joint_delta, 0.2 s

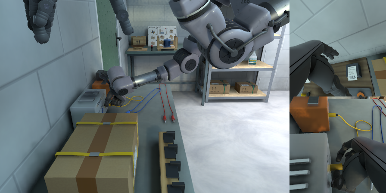R joints 12 12 67 -19 -80 151, 472 -485 36, 51 -15 -85, -71 -64 -31, 9, tips 15 29 109, 22 64 110, 5 44 72, -11 40 65, -27 38 59. L joints 51 -20 97 -21 -110 -2, 603 156 474, 0 0 -100, -100 0 0, 96, tips 15 12 123, 26 -105 124, 5 -106 125, -16 -106 122, -40 -102 103. Torso joints 583. Base. Camera 640 465 498, -34 -85 -40, -93 38 -2

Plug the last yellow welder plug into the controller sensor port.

R499500501500500500502t501499500i500501500m500500503r500500501l500500501 B500500500
